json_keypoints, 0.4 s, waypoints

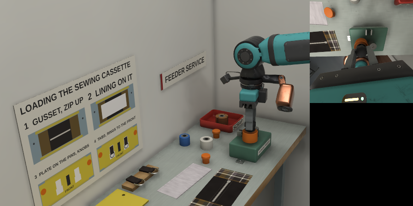R 570 68 111, 0 0 -100, 36 -93 0, 31. Camera -63 1067 661, 67 -64 -37, -71 -70 -7
{"arm": {"points": [569.8, 67.5, 231.0, 560.6, 91.6, 111.1, 579.2, 44.1, 111.0]}}

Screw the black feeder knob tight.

{"arm": {"points": [569.2, 67.8, 231.1, 548.7, 90.4, 110.9, 591.2, 45.2, 111.2]}}
